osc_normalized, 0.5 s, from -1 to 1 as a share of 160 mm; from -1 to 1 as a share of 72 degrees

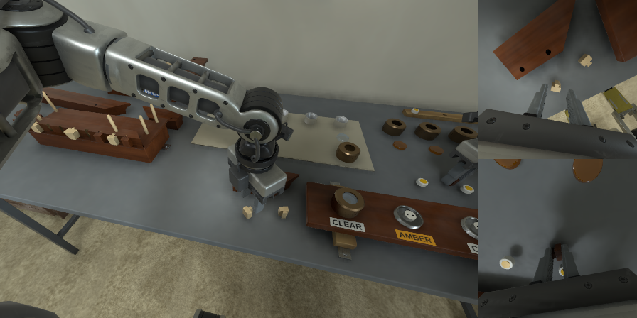R 553 -454 819, 0 0 -100, 37 -93 0, 16. L 357 39 861, 0 0 -100, -71 -71 -1, 35. Base. Head 12 46. Camera 119 17 1230, 68 14 -72, 21 -98 0

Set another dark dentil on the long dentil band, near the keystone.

[0.000, 0.103, 0.077, 0.000, 0.000, 0.000, 1.00, 0.000, 0.000, 0.000, 0.000, 0.000, 0.000, 0.37, 0.000, 0.000, 0.000, 0.000, 0.000]
